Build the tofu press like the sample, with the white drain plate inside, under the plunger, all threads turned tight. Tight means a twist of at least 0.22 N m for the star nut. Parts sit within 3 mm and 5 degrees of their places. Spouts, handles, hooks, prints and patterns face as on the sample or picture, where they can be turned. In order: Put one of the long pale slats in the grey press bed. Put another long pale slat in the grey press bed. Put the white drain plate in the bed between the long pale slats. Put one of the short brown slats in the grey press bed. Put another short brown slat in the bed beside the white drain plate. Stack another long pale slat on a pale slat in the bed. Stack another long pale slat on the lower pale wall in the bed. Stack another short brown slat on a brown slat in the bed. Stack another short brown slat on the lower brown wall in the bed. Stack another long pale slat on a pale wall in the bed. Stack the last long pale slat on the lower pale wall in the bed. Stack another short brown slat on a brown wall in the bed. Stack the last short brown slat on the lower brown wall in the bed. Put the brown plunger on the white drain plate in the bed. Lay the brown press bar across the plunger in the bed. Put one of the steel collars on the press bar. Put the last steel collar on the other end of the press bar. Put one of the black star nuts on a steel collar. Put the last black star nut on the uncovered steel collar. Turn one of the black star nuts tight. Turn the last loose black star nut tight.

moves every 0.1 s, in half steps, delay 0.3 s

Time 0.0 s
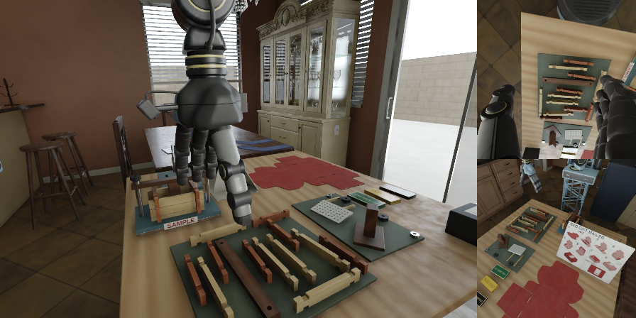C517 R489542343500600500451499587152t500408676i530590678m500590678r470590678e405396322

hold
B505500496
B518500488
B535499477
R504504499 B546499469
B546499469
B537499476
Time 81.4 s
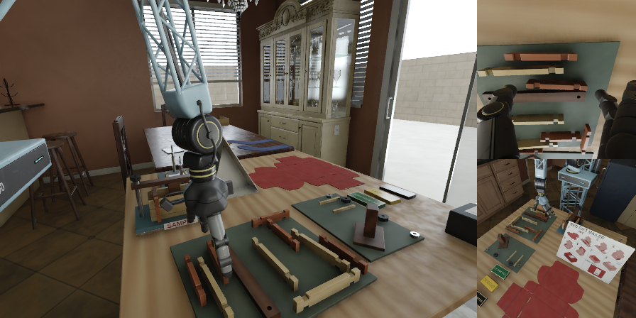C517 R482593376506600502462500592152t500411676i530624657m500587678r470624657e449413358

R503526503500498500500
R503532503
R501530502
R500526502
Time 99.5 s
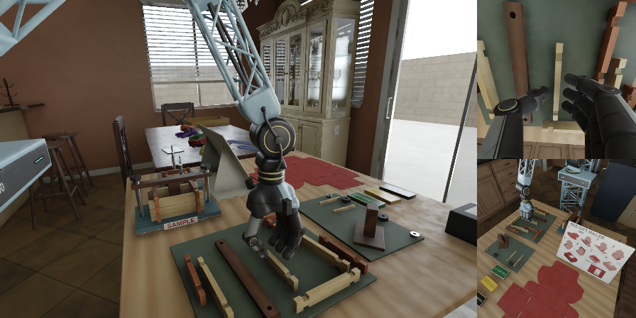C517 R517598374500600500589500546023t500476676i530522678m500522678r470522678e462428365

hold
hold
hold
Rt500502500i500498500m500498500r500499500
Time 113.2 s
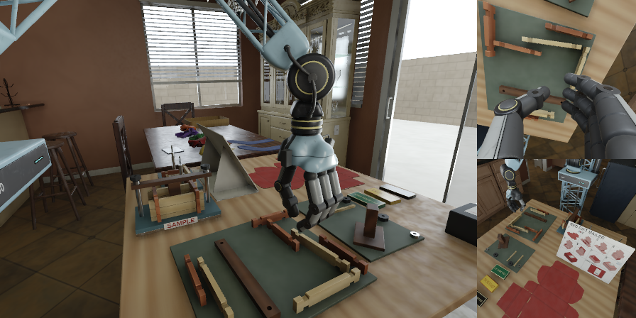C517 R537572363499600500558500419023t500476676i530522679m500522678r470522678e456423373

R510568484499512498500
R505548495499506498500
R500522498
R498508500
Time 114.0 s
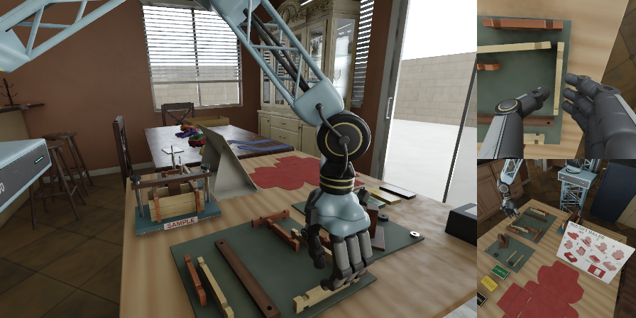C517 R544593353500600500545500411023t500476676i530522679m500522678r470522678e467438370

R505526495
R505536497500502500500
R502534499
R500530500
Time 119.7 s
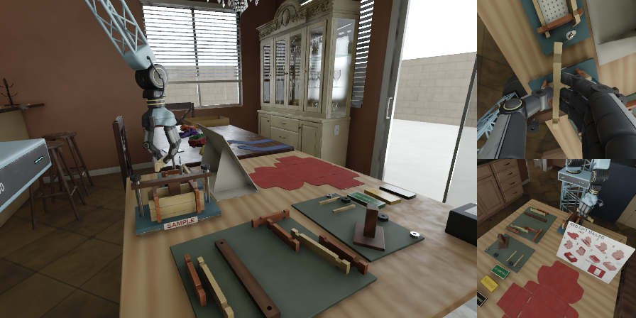C517 R426561470502600500600498502008t500483676i530514679m500514678r470515678e388398410

R466528609502478500500
R473536609502478500500
R475552601502478500500
R480566590502480500500
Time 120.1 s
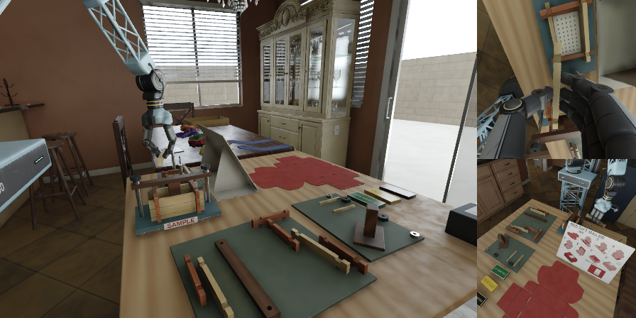C517 R418564492502600500598498518008t500483676i530514679m500514678r470515678e387407423

R486580564502480499500
R491582543502482499500
R497568520t500508497i500494498m500495498r500496499
R500548506502496500500
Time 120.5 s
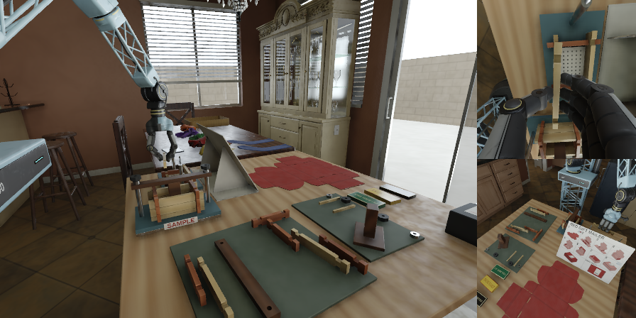C517 R414577511502600500595498532008t500483676i530514679m500514678r470515678e388421437

R502524500
hold
hold
hold
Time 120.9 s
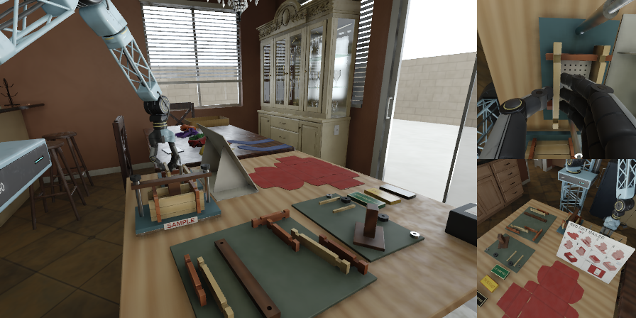C517 R413588514502600500593498537008t500483676i530513679m500514678r470515678e390429443

R500500498
hold
hold
hold
R500500498502500499500
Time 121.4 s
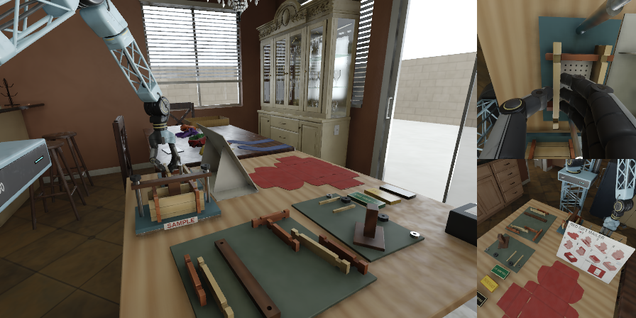C517 R413588513502600501593498537008t500483676i530513679m500514678r470515678e390428443

R500502498503500497500
R500504500503502495500
R500506500
R500508500501500496500
R502508499
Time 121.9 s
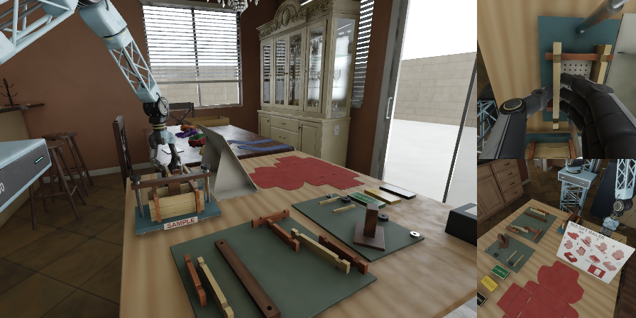C517 R413589513504600502593496536008t500483676i530513679m500514678r470515678e388428443

R500510500
R500510500
R500510500
R500508500
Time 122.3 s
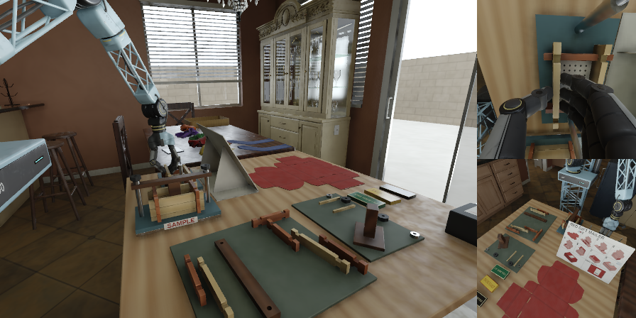C517 R414590513505600503593494536008t500483676i530513679m500514678r470515678e387429444

R500510500
R500510498
R500510498
R500508500
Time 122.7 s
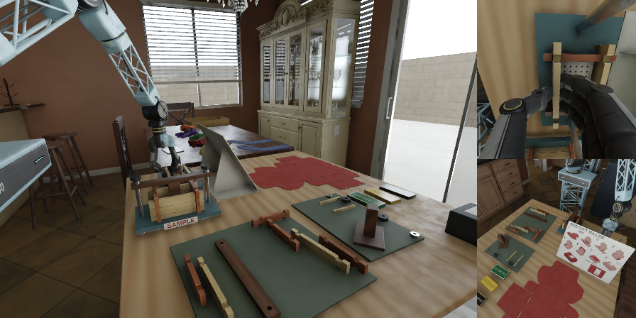C517 R414592513505600503593494536008t500483676i530513679m500514678r470515678e387430445

R500508500
hold
R500498500
R500498500
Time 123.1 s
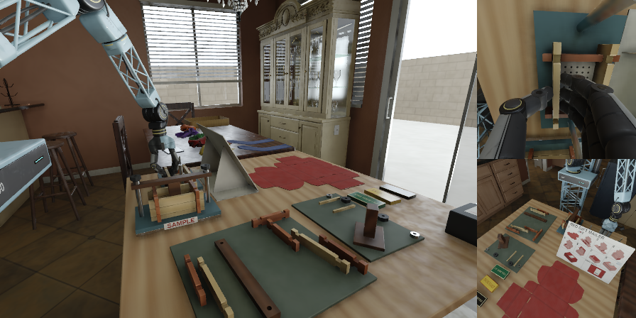C517 R414594513506600503593494536008t500483676i530513679m500514678r470515678e388431446

hold
hold
hold
hold
R500502498t500504499i500497499m500498499r500497499
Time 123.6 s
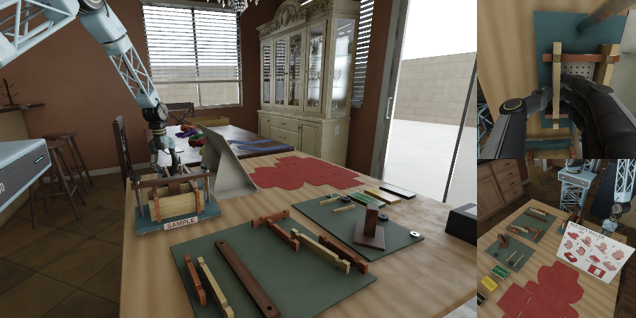C517 R414594513505600503593494536008t500483676i530513679m500514678r470515678e388431446

Rt500501500i500499500m500499500r500499500
Rt500499500i500501500m500501500r500501500
R500500500
R500498500t500499500i500501500m500501500r500501500
R500492500t500499500i500501500m500501500r500502500
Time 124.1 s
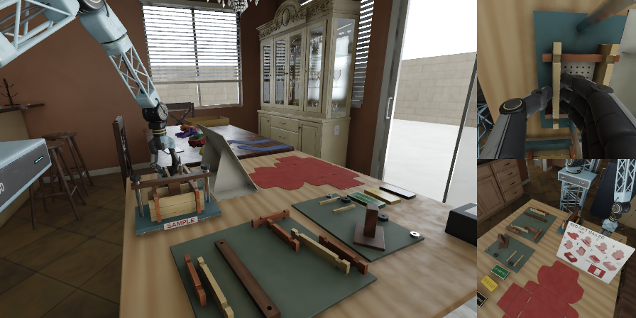C517 R414594513505600503593494536010t500482676i530514679m500515678r470516679e388431446

R500476498t500495500i500505500m500505500r500505500
R500458498t500491499i500510499m500508499r500507499
R500432500t500489500i500512500m500511500r500510500
R500412500t500488500i500513500m500512500r500511500
R499396498t500488500i500512500m500512501r500512500
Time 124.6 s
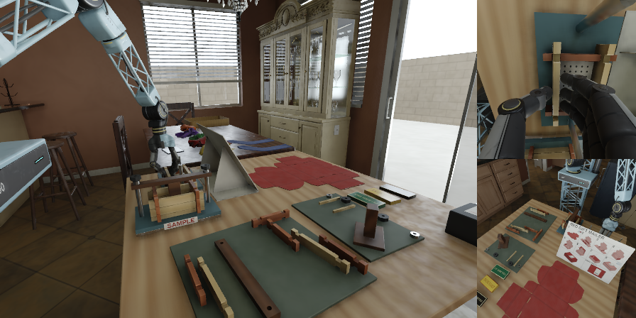C517 R414591513505600503593494536015t500480676i530517679m500518678r470519679e387430445

R499390496t500488500i500512500m500512500r500511500
R502386492500498500500t500488500i500512500m500512500r500512500
R509392482500494500500t500488500i500512500m500512500r500512500
R521418450498484501500t500487500i500512500m500512500r500512500
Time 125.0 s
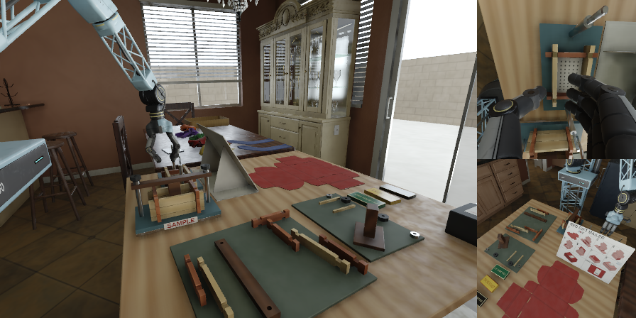C517 R413570513506600503593494536045t500465676i530533679m500533678r470533678e384417434

R533450420498474501500t500487500i500512500m500512500r500512500
R540480399498470501500t500487500i500512500m500512500r500512500
R541498393498468501500t500487500i500512500m500512500r500512500
R541510393498468501500t500487500i500512500m500512500r500512500
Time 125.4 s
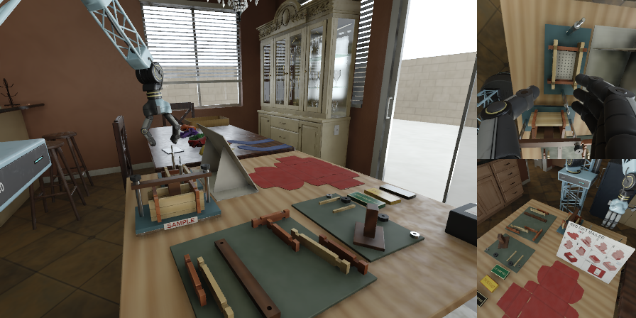C517 R417553504505600504589494546072t500452676i530547679m500547678r470547678e386405420

R543516393498468501500t500487500i500512500m500512500r500512500
R541518393498470501500t500487499i500512499m500512499r500512499
R541518393498470501500t500486499i500512499m500512499r500512499
R539518394498470501500t500488500i500512500m500512500r500512500
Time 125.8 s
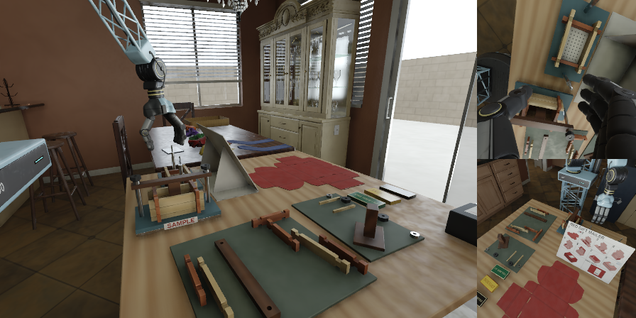C517 R425553485504600504578495563097t500439676i530559679m500559678r470559679e391399410

R541516393498468500500t500489500i500512500m500512500r500512500
R541516395498468500500t500489500i500511500m500511500r500512500
R541516395498470501500t500490501i500511500m500510500r500510500
R541518395498470501500t500490500m500508500r500508500
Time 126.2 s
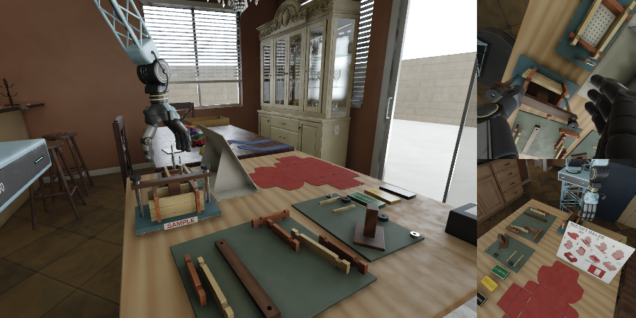C517 R434557461502600504560495580129t500423676i530576678m500576678r470576678e400395397

R541518393498468501500
R541518393498468500500i500501500
R541518395496470499500
R541518395496470499500
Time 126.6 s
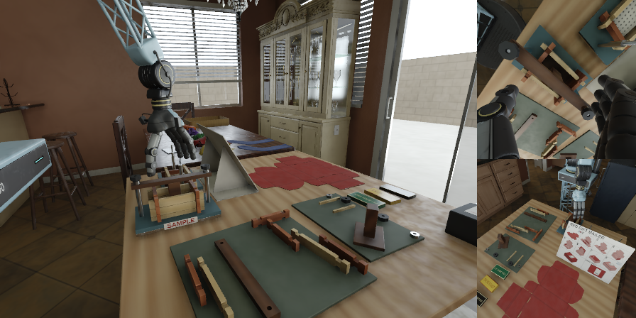C517 R442561439501600504540496592151t500412676i530587678m500587678r470587678e407393386

R539518394498470500500
R541518393498468500500
R539518392498468501500
R541516395496470499500
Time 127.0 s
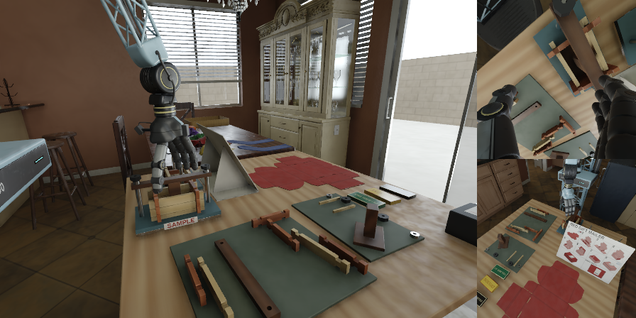C517 R451564417500600503519497598152t500410676i530587678m500587678r470587678e414392375

R541516393496470499500
R541516395498470500500
R541520395498468500500
R541526395498468500500
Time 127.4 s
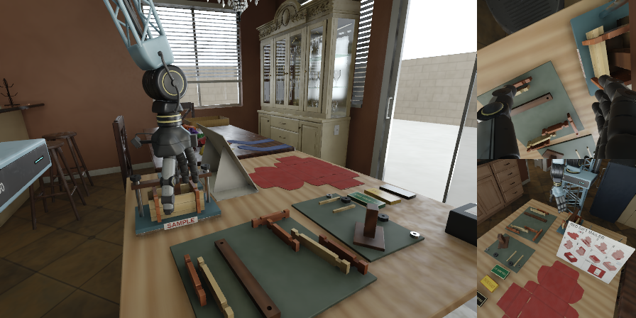C517 R459568396500600502496498600152t500410676i530587678m500587678r470587678e421394362

R538532398496470499500
R536546406496470499500
R531560417498470500500
R522574446498476500500
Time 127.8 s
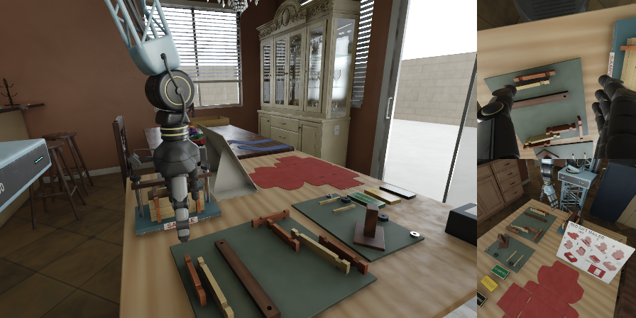C517 R467573374499600501474499596152t500410676i530587678m500587678r470587678e429397349

R512578470499486498500
R504566493499494498500
R500546500
R500522500
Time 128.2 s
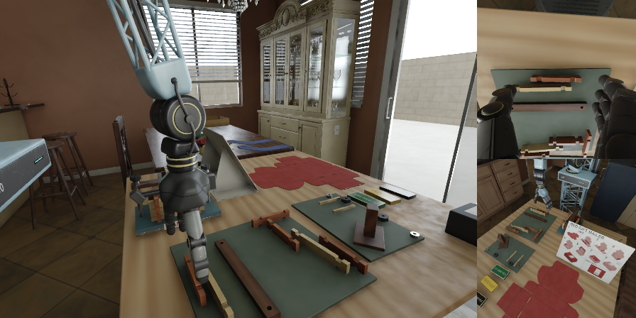C517 R472587362499600501458499591152t500410676i530587678m500587678r470587678e443407344

R500508502
hold
hold
hold
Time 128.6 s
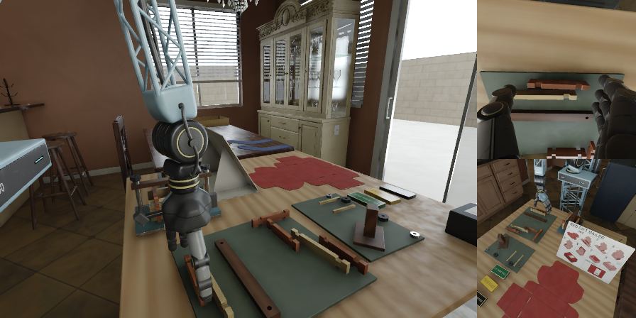C517 R472594362500600500457500590152t500410676i530587678m500587678r470587678e448411349

hold
R500498502
hold
hold
hold
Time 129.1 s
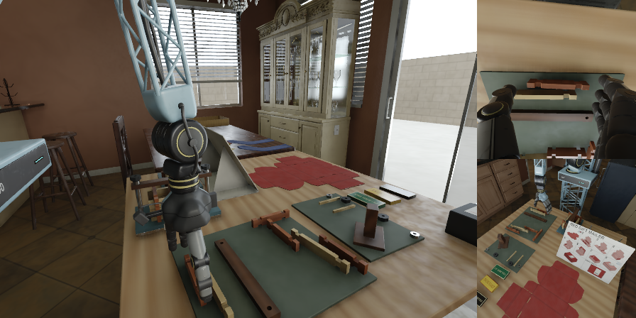C517 R472594362500600500457500590152t500410676i530587678m500587678r470587678e448411349

R495512503
R493526504
R495532505
R500530502
R500526500
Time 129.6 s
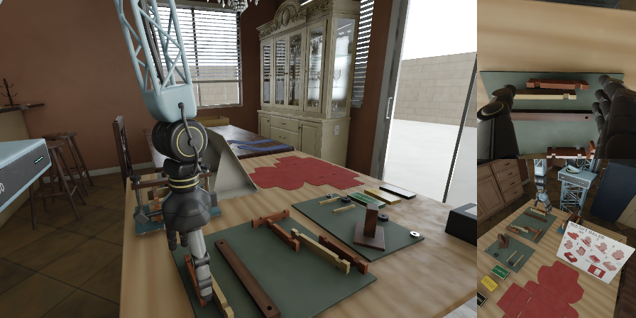C517 R471595362500600500457500590152t500410676i530587678m500587678r470587678e450413351

R500522498
R500512500
hold
hold
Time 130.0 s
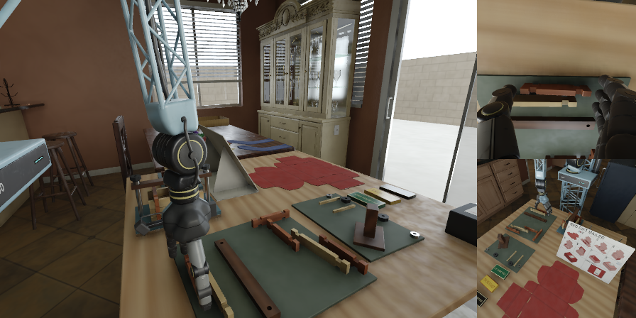C517 R471600362500600500457500590152t500410676i530587678m500587678r470587678e453417354

hold
Rt500502500i500499500m500498500r500499500
Rt500505500i500495500m500495500r500495500
Rt500509500i500492500m500492500r500492500
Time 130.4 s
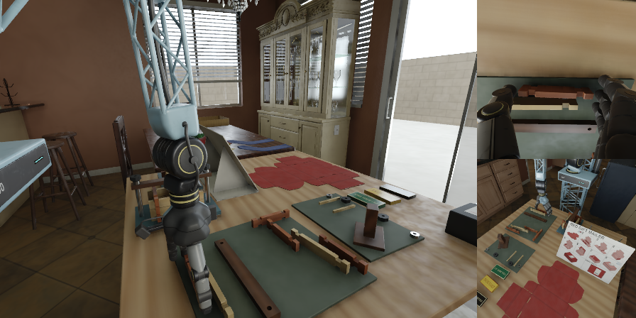C517 R471602362500600500457500590152t500411676i530586678m500586678r470587678e454418356

Rt500510500i500490500m500490500r500490500
Rt500510500i500490500m500490500r500489500
Rt500503500i500496500m500501500r500496500
Rt500495500i500497499r500496499
Rt500499501i500501500m500496501r500501500
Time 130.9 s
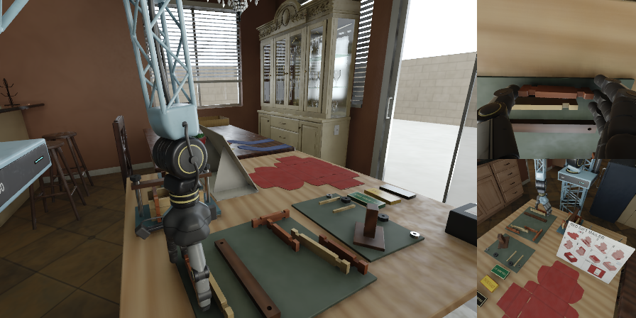C517 R471602362500600500457500590136t500419676i530576679m500579678r470576679e454418356

Rt500503501i500499500m500493501r500499500
Rt500509502i500497501m500491501r500497501
Rt500509502
Ri500496500m500492501
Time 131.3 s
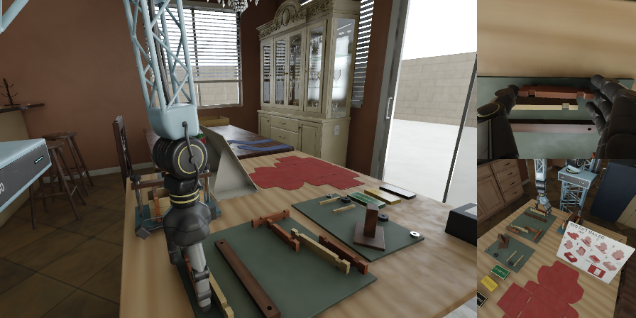C517 R471602362500600500457500590139t500416676i530574678m500579678r470573678e454418356

Rt500507501m500491501r500498500
Rr500498500
Rt500507501m500490502
R500498500
R500484500
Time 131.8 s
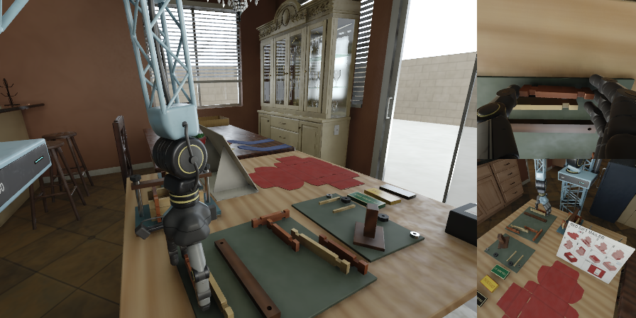C517 R471602362500600500457500590136t500420676i530569679m500579677r470569679e454418356

R500466500
R497442505
R495426513500502500500
R491410529500512500500
R487404544500524500500
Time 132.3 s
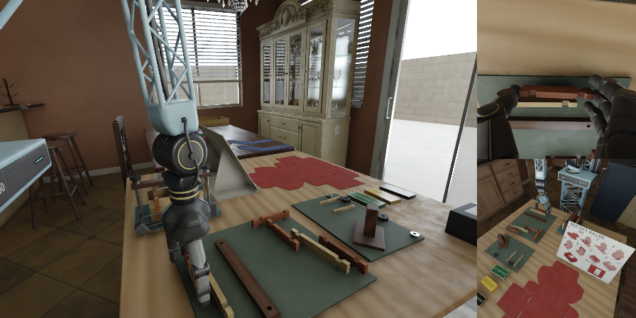C517 R471597363500600500457500590136t500420676i530569679m500579677r470569679e449413352

R482410564500532500500
R476420579500534502500t500506501m500488502
R475432591500532502500
R474442595500532500500
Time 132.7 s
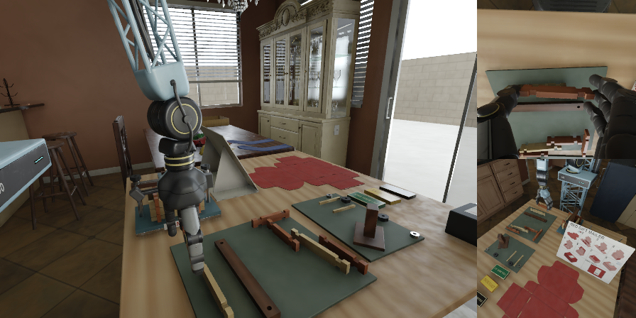C517 R469579369501600500467501595136t500420676i530569679m500579677r470569679e432399350

R471452600502532500500
R470460604502534500500
R469466606501534502500
R471470606500532502500
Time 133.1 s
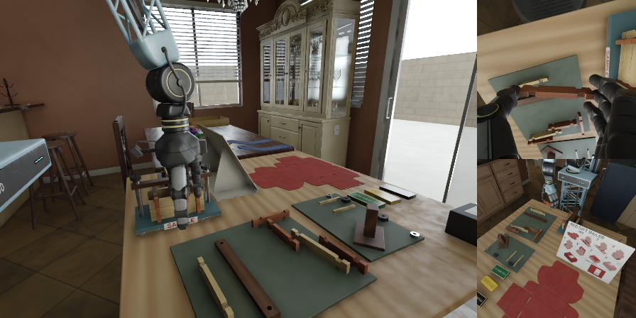C517 R464565388501600499491501600136t500420676i530569679m500579677r470569679e419392359

R471476608500532500500
R469480608502532500500
R466482609502532500500
R468482610502532500500
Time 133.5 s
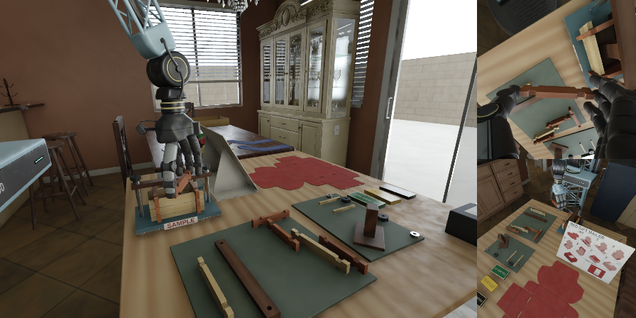C517 R458558409500600498514502599136t500420676i530569679m500579677r470569679e412390370

R470484610502532500500
R468486610502532500500
R469486608502532500500
R469484608500532500500
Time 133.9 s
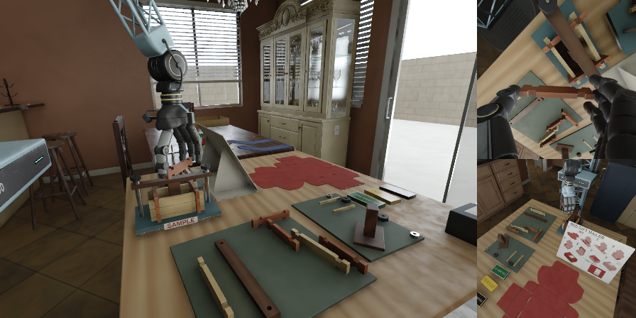C517 R451555432500600499537501593136t500420676i530569679m500579677r470569679e408392380

R468484610500532500500
R468484610502532500500
R468486610502532500500
R468484610502534500500
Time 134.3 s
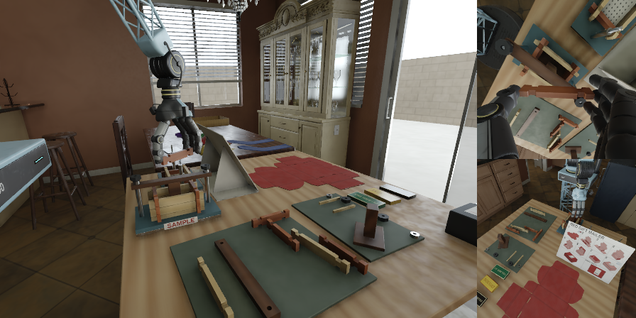C517 R444552454500600498558502582136t500420676i530569679m500579677r470569679e405395392

R468488610502532500500
R468492610502532500500
R469502608502532500500
R470518602502532500500
